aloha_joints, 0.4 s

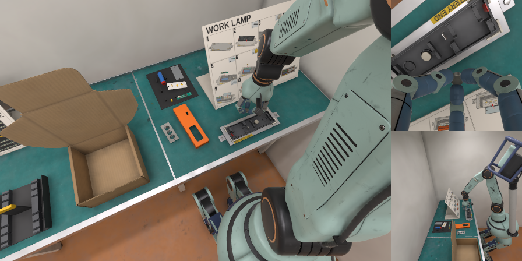R joints 25 1 131 10 38 -59, 290 -134 82, 0 2 -100, 89 46 1, 11, tips 0 -13 146, 12 7 146, -12 7 146. Torso joints 133. Base. Head -25 63. Camera 44 184 613, 41 -19 -89, -42 -91 0
[0.434, 0.024, 2.286, 0.167, 0.656, -1.037, 0.08, 0.000, -0.013, 0.146, 0.012, 0.007, 0.146, -0.012, 0.007, 0.146, 0.133, 0.000, 0.000, 0.000, -0.432, 1.100]

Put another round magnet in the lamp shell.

[0.639, 0.116, 2.291, 0.224, 0.584, -1.332, 0.00, 0.000, -0.011, 0.145, 0.009, 0.005, 0.145, -0.008, 0.005, 0.145, 0.133, 0.000, 0.000, 0.000, -0.431, 1.099]
